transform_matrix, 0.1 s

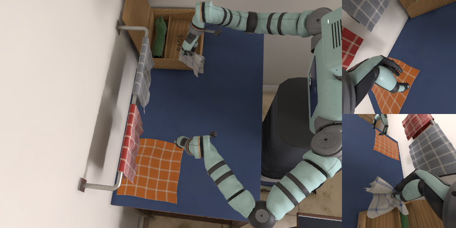R 564 -171 227, -3 -10 -99, 67 74 -10, 0, tips 12 30 105, 17 42 105, 3 42 105. L 548 207 121, -8 3 -100, -90 42 9, 31, tips 13 -17 105, 18 -61 105, 3 -61 105. Base. Camera 453 565 1364, 13 -37 -92, -99 -12 -9
right matrix: -0.741 0.671 -0.032 0.564 0.670 0.736 -0.100 -0.171 -0.043 -0.095 -0.995 0.227; gripper: 0.000; thumb: 0.012 0.030 0.105; index: 0.017 0.042 0.105; middle: 0.003 0.042 0.105
left matrix: -0.420 -0.904 -0.082 0.548 -0.907 0.419 0.034 0.207 0.003 0.089 -0.996 0.121; gripper: 0.031; thumb: 0.013 -0.017 0.105; index: 0.018 -0.061 0.105; middle: 0.003 -0.061 0.105
base: 0.000 0.000 0.000

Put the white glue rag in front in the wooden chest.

right matrix: -0.658 0.751 -0.055 0.568 0.751 0.650 -0.112 -0.202 -0.049 -0.115 -0.992 0.227; thumb: 0.014 0.048 0.099; index: 0.016 0.030 0.100; middle: 0.004 0.036 0.102
left matrix: -0.420 -0.904 -0.080 0.548 -0.908 0.419 0.035 0.207 0.002 0.088 -0.996 0.121; index: 0.018 -0.061 0.106
